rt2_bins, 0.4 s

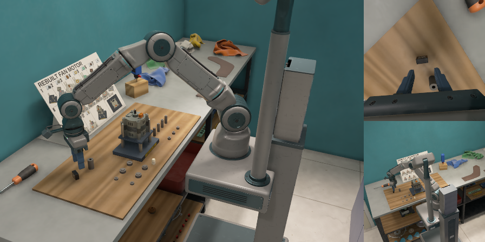R 532 336 70, -1 0 -100, 82 -57 -1, 44. Base. Camera -165 1176 827, 30 -82 -49, -93 -36 2

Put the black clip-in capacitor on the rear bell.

0 132 136 122 128 129 136 154 128 128 128
